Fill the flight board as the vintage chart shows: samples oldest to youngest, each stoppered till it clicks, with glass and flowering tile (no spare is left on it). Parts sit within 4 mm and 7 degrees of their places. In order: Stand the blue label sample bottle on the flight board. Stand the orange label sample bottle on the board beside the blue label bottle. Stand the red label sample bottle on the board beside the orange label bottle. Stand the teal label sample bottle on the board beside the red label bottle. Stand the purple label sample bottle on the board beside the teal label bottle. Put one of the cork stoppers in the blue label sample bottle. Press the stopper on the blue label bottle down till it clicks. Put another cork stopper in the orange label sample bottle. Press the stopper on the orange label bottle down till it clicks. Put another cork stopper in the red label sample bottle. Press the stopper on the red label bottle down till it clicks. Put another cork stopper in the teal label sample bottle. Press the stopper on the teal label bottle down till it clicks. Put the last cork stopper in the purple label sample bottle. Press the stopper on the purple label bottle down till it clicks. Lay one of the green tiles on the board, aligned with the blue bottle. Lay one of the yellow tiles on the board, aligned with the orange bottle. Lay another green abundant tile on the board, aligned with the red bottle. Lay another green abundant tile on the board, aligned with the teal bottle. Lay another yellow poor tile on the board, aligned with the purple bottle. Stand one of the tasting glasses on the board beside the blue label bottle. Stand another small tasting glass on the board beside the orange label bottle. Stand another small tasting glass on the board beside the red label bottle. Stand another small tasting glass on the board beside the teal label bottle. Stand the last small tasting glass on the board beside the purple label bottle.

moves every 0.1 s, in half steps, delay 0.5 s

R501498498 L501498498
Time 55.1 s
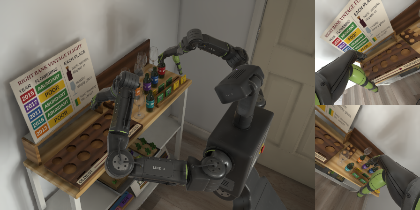C540 R526742610500600500414500551096t515488623i521606624m504606625r487607622l472604602e609732623 L462735526500600500586501448096t515512623i521394624m504394625r487393622l472396602e478727447

hold
Li501500500r500511501l500502501
Li502500500m501500500r500542494l502524507
Li502500500m502500500r502563467l506554496
Lr503550448l507561468
Lr502523457l505538455
Ll501511465
Ll500500486
Lr500500498l501500497
R502492496 L502492496r500500498l501500498
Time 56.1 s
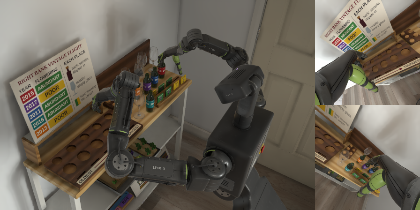C540 R526742610500600500414500551096t515488623i521606624m504606625r487607622l472604602e609732623 L462735526500600500586501448096t515512623i523395624m505394625r488450602l476438605e478727447

R502478496e500482500 L502480496r500500498e500482500
R501462498e500466500 L502464496r500500498e500466500
R501450498e498456499 L501450498l500500499e501456503
R502454496e496462500 L501454498e500460504
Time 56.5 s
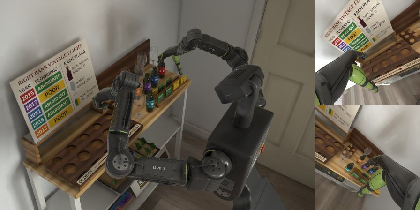C540 R526742610500600500414500551096t515488623i521606624m504606625r487607622l472604602e609732623 L462735526499600500586501448096t515512623i523394624m506394625r490461570l478462563e478727447

R502456496e497462501 L503458499r500499499l500499499e499460502
R501456498e500458500 L502456496e500458500
R503460499e500460500 L502460496r500499499e500462500
R503464497e502464501 L502464496e498466499
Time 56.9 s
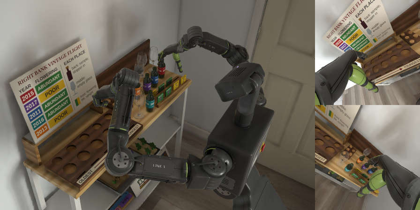C540 R526737610500600500414500551096t515488623i521606624m504606625r487607622l472604602e608725623 L462730526499600500586501448096t515512623i523394624m506394625r490461568l479462561e478720447

R502478496e504474502 L502478496e499474497
L501492498
hold
hold
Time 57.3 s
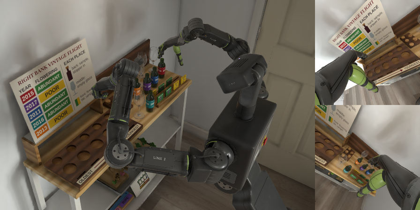C540 R526727610500600500414500551096t515488623i521606624m504606625r487607622l472604602e608717623 L462720526500600500586500448096t515512623i523394624m506394625r490460567l479461560e478711447

hold
hold
B501498498
B505491492
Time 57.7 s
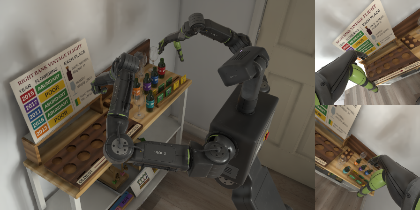C540 R526724610500600500414500551096t515488623i521606624m504606625r487607622l472604602e609713623 L462717526500600500586501448096t515512623i523394624m506394625r490460566l479461560e478708447

R502498501 B510480483
B515470475
B519461467
B522453461
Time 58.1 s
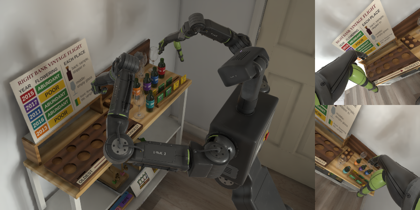C540 R527724610500600500414500551096t515488623i521606624m504606625r487607622l472604602e609713623 L462717526500600500585501448096t515512623i523394624m506394625r490460566l479461560e478708447

B524447456
B526443453
B527441451
B527441451
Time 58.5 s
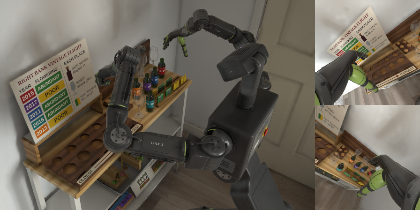C540 R536723628501600500418500557096t515488623i521606624m504606625r487607622l472604602e620713635 L466717548500600501581501442096t515512623i523394624m506394625r490460566l479461560e476708470

B526443452
B525447455
B522454461
B518461467
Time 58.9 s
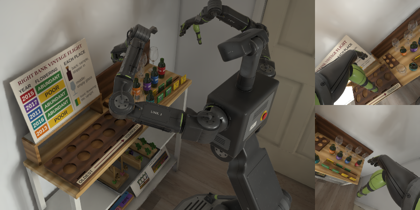C540 R559724661500600500426500568096t515488623i521606624m504606625r487607622l472604602e643713656 L479717592500600500573501431096t515512623i523394624m506394625r490460566l479461560e478708511

B514470474
B510480483
B505490492
hold
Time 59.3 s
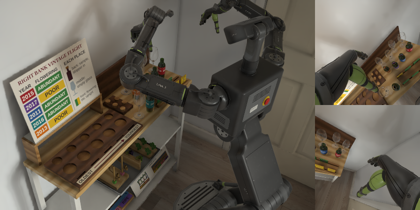C540 R587724690500600499436501577096t515488623i521606624m504606625r487607622l472604602e668713673 L497717633499600500563500422096t515512623i523394624m506394625r490460566l479461560e485708552

hold
L500498496
hold
hold
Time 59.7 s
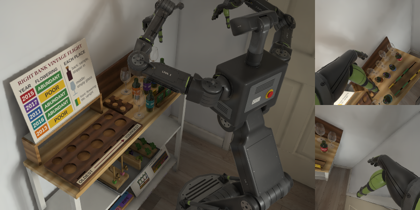C540 R599724700500600500441500580096t515488623i521606624m504606625r487607622l472604602e679713679 L506717648499600500558500419096t515512623i523394624m506394625r490460566l479461560e489708568

hold
hold
hold
R519500486500506500500 L500512500500498500500t500499500m500501500
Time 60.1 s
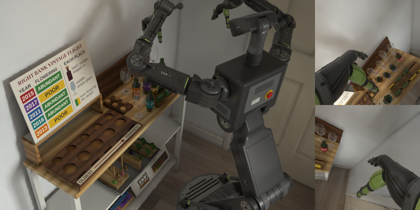C540 R598723699500600500440500580096t515488623i521606624m504606625r487607622l472604602e679713679 L505717647500600501558501419096t515512623i523394624m506394625r490460566l479461560e489708568

R544504477500512500500 L501530509500496500500
R565508469500516500500 L504548517500494500500
R576510463500520500500 L506562522502492501500t500491501i500508501m500506500
R582512461500522500500 L506578526502486501500t500484501i500515501m500512500
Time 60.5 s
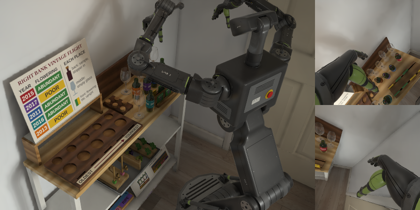C540 R598724700500600500441500580096t515488623i521606624m504606625r487607622l472604602e679713679 L506717648500600500558501419096t515512623i523394624m506394625r490460566l479461560e490708568

R579512462500522500500 L505588528501482503500t500485501i501514501m500512500
R566510467500518500500 L504592528501482503500t500488500i501511500m500512500
R552506474500514500500 L504594528502482501500t500486500i500511500m500512500e507542520
R529502484498508499500 L503594529502482501500t500486500i500511500m500512500e510540522
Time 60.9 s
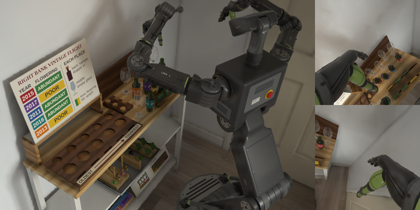C540 R611726694500600500450500587096t515488623i521606624m504606625r487607622l472604602e689715674 L506727651500600501562501421096t515509624i523397625m506396625r490460566l479461560e489713570

L504592528502484501500t500489500i500511500m500512500e513538525
L503580523502488501500t500497500i500505500m500511500
R497496497501500498500 L501568518502492501500t500498500i500506500m500505500
L502552512i500503500
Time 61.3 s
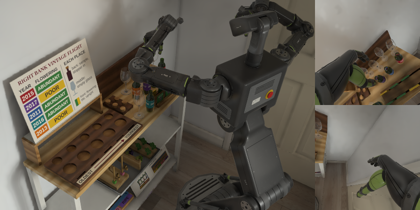C540 R626729688499600501463499593096t515488623i521606624m504606625r487607622l472604602e702717666 L507747658499600501572502430062t515490624i524415626m506412625r490460566l479461560e491722575

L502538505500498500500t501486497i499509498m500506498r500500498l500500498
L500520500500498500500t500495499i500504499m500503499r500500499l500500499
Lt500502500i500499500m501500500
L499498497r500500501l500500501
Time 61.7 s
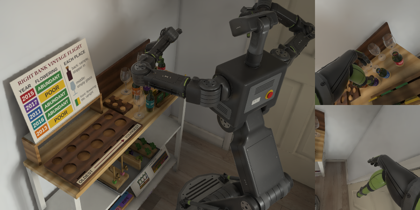C540 R627729687500600500465500594096t515488623i521606624m504606625r487607622l472604602e702717666 L508765664498600502578502438041t515481624i524425626m506426625r490460566l479461560e493730579

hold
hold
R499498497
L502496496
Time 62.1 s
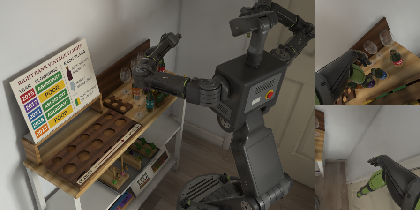C540 R627729687500600500465500594096t515488623i521606624m504606625r487607622l472604602e702717666 L508770666498600502579502439030t515475623i524430625m506429624r490460565l478461559e494733580

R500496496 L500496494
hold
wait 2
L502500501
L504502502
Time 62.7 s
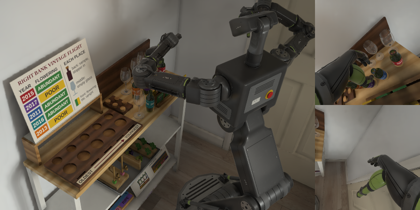C540 R627729687500600500465500594096t515488623i521606624m504606625r487607622l472604602e702717666 L508770665498600502579502439037t515479624i524428625m507427625r490460566l478461560e494733580

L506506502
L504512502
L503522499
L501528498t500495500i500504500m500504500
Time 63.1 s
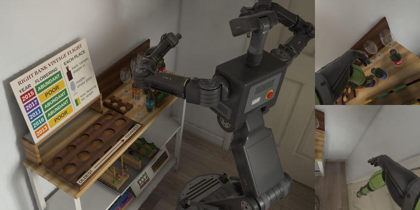C540 R627728687500600500465500594096t515488623i521606624m504606625r487607622l472604602e702717666 L509770665498600502579502439037t515479624i524428625m507427625r490460566l478461560e494733580

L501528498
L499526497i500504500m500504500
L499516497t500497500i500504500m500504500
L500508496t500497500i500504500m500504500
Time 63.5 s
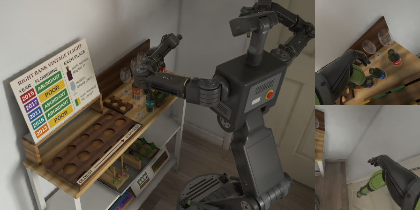C540 R627729687500600500465500594096t515488623i521606624m504606625r487607622l472604602e702717666 L509774666498600501579502439037t515479624i524428625m507427625r490460566l478461560e495735581

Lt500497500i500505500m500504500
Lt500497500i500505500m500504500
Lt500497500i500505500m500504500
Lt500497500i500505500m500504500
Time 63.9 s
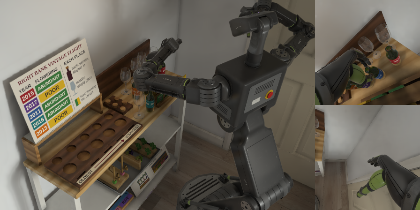C540 R627729687500600500465500593096t515488623i521606624m504606625r487607622l472604602e702717666 L509779666498600502579502439027t515474624i524432625m507432625r490460566l478461560e495738581

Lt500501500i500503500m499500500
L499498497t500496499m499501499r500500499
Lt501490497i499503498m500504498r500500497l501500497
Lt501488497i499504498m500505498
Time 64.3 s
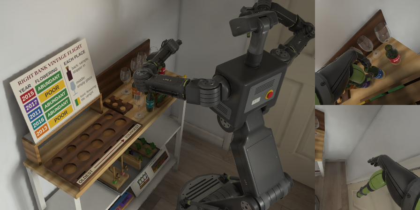C540 R627728687500600500465500593096t515488623i521606624m504606625r487607622l472604602e702717666 L510780666498600502579502439019t515471624i524438625m507437625r490460566l478461560e495738580

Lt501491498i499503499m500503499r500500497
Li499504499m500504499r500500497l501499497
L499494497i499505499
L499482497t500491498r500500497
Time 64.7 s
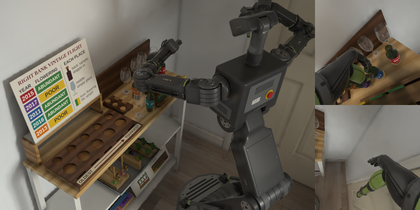C540 R627729687500600500465500594096t515488623i521606624m504606625r487607622l472604602e702717666 L509780666498600502579502439017t515471624i524440626m506438625r490460565l478461559e495738580

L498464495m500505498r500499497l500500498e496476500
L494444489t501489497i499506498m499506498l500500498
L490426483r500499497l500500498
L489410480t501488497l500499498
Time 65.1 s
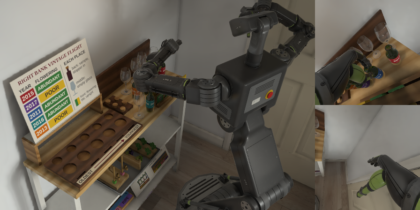C540 R627728687500600500465500594096t515488623i521606624m504606625r487607622l472604602e702717666 L510780666498600502579502439016t516470624i524440625m506438625r490460561l479460555e495738580

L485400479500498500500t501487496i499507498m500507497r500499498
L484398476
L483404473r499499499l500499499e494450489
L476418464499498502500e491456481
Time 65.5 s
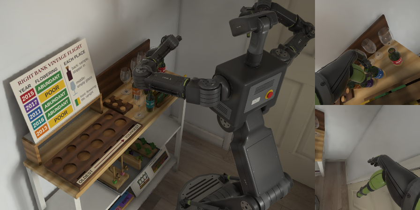C540 R627729687500600500465500593096t515488623i521606624m504606625r487607622l472604602e702717666 L508769665498600502579503439016t515470624i523440625m506438625r490459558l479460553e494732579

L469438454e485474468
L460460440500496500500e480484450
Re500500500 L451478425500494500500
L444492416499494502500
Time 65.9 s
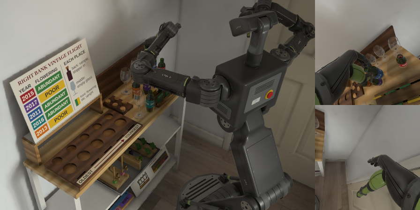C540 R627728687500600500465500594096t515488623i521606624m504606625r487607622l472604602e702717666 L505748660498600502579503439015t515469624i524440625m506438625r490458556l478459551e492722577

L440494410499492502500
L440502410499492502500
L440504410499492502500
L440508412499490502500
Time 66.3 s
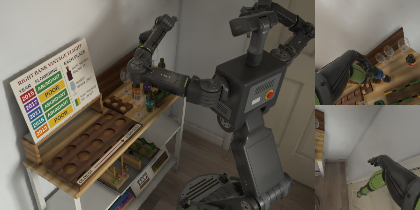C540 R627729687500600500464500593096t515488623i521606624m504606625r487607622l472604602e702717666 L497740648497600502581503442015t515469624i524441625m506438625r490458556l478458551e487719566

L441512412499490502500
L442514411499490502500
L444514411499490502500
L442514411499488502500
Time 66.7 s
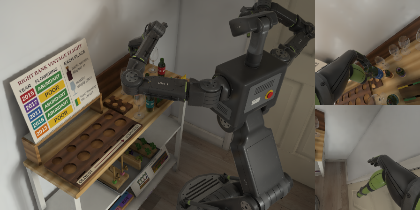C540 R626728687500600500465500593096t515488623i521606624m504606625r487607622l472604602e702717666 L483740629495600501584505447015t515469624i524441625m506438625r490458556l478458551e483721546

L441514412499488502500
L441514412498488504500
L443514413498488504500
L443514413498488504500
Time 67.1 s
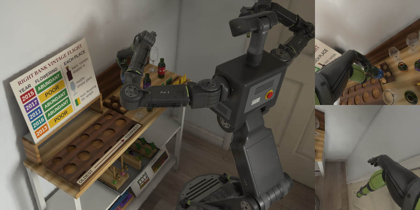C540 R626728687500600500465500593096t515488623i521606624m504606625r487607622l472604602e702717666 L470743610494600501588506453015t515469624i524441625m506438625r490458556l478458551e485723526

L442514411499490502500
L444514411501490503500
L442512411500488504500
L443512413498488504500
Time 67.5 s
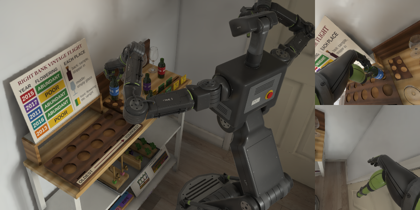C540 R626728687500600500465500593096t515488623i521606624m504606625r487607622l472604602e702717666 L457747591492600499592507461015t515469624i524441625m506438625r490458556l478458551e490723508

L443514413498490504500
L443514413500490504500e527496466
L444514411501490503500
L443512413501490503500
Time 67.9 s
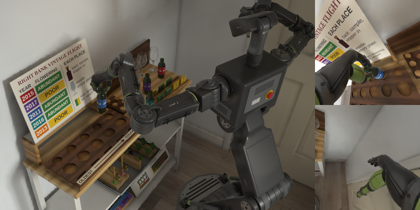C540 R626728686500600500465500593096t515488623i521606624m504606625r487607622l472604602e702717666 L444751572490600499595509469015t515469624i524441625m506438625r490458556l478458551e498721494

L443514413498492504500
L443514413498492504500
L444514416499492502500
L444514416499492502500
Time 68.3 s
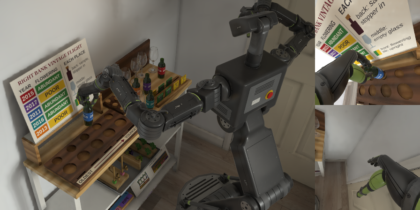C540 R626728686500600500465500593096t515488623i521606624m504606625r487607622l472604602e702717666 L431755553489599498597510476015t515469624i524441625m506438625r490458556l478458551e505720486

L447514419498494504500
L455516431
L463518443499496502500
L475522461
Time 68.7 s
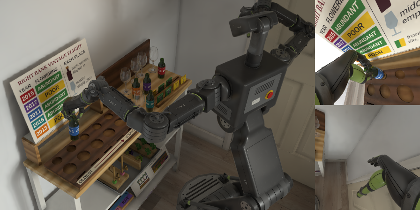C540 R626728686500600500465500593096t515488623i521606624m504606625r487607622l472604602e702717666 L418759534488599497598511482015t515469624i524441625m506438625r490458556l478458551e508719484

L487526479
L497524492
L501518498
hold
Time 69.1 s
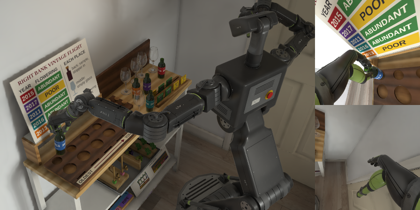C540 R626728686500600500465500593096t515488623i521606624m504606625r487607622l472604602e702717666 L407764518487599496598512486015t515469624i524441625m506438625r490458556l478458551e507719485

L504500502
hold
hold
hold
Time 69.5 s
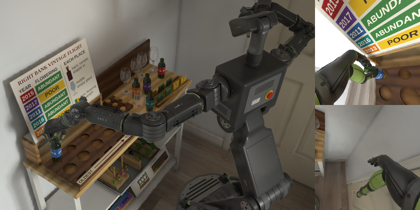C540 R626728686500600500465500593096t515488623i521606624m504606625r487607622l472604602e702717666 L405770515487599495598512486015t515469624i524441625m506438625r490458556l478458551e506719485

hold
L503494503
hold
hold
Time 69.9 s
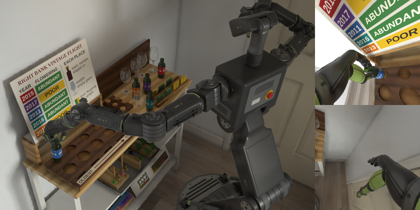C540 R626728686500600500465500594096t515488623i521606624m504606625r487607622l472604602e702717666 L405770515487599496598512486015t515469624i524441625m506438625r490458556l478458551e506719485

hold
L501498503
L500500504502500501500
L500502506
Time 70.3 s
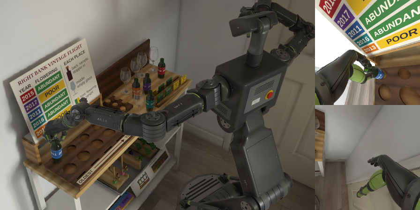C540 R626728686500600500465500594096t515488623i521606624m504606625r487607622l472604602e702717666 L405770515487599495598512486015t515469624i524441625m506438625r490458556l478458551e506719485

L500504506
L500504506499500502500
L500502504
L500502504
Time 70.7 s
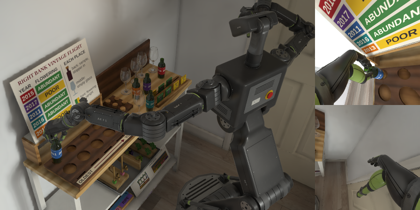C540 R626728686500600500465500594096t515488623i521606624m504606625r487607622l472604602e702717666 L405771516487599496598513486015t515469624i524441625m506438625r490458556l478458551e506719486

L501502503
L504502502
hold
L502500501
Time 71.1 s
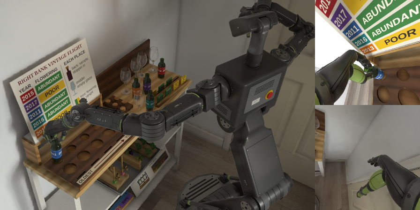C540 R626728686500600500465500593096t515488623i521606624m504606625r487607622l472604602e702717666 L404772517486599496598513486015t515469624i524441625m506438625r490458556l478458551e505719486

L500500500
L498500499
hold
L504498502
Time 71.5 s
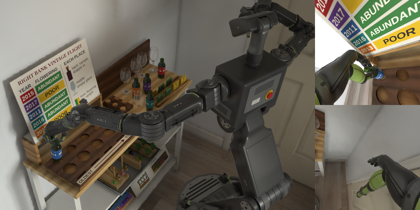C540 R626728686500600500465500593096t515488623i521606624m504606625r487607622l472604602e702717666 L404774517486599496598513486015t515469624i524441625m506438625r490458556l478458551e505719486

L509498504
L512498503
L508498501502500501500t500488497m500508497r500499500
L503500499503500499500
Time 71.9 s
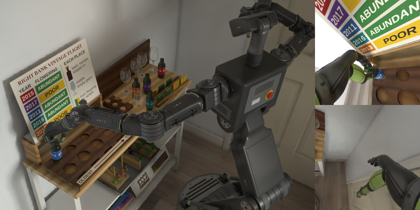C540 R626728686500600500465500594096t515488623i521606624m504606625r487607622l472604602e702717666 L403774517486599496598513486015t515469624i524441625m506438625r490458556l478458551e504720487

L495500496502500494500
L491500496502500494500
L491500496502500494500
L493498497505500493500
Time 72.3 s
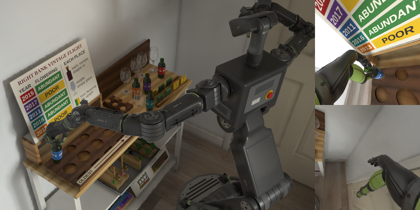C540 R626728686500600500465500593096t515488623i521606624m504606625r487607622l472604602e702717666 L405775518486599497598514486015t515469624i524441625m506438625r490458556l478458551e505719486

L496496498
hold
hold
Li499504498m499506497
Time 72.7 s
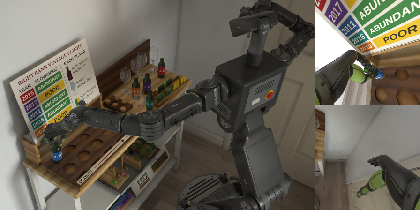C540 R626728686500600500465500593096t515488623i521606624m504606625r487607622l472604602e702717666 L403776517490599498599510486015t515470624i524441625m506439625r490457556l478458551e503720488

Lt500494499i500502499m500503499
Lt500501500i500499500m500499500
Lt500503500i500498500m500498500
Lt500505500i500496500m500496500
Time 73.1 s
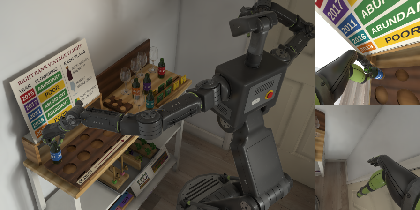C540 R626728686500600500465500593096t515488623i521606624m504606625r487607622l472604602e702717666 L402776517492600500599508487015t515470624i524441625m506439625r490457556l478458551e502721489

L503494499t500507500i500490500m500493500r500502502l500501501
L503480499t500504500r500502506l501502505
L504464502t500501500i500495500r500500505l500502504
L508452512500502500500r500500503l501502504
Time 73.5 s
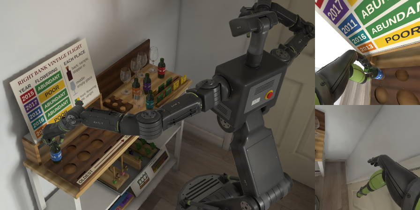C540 R626728686500600500465500594096t515488623i521606624m504606625r487607622l472604602e702717666 L402776517492600500599508487019t515472625i524439625m506437625r490457556l478458551e502721489

L516450524498504499500t500502500i500497500m500497500r500500502l501502503
L530456543498506499500r500500502l501501503e509504489
L542462561500510500500r500500502
L551468576499516502500r500500502
